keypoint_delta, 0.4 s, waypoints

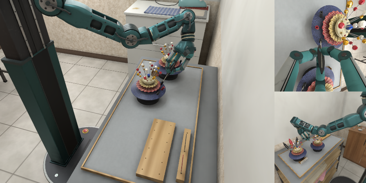R 153 528 808, -49 86 -18, -68 -24 69, 0, tips 0 -8 152, 9 5 152, -6 3 152. Base. Camera 675, -1 63 78, 100 1 0

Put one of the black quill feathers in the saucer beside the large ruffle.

R495510498503501498497499505t500510495i486493492m513493492 B500500500
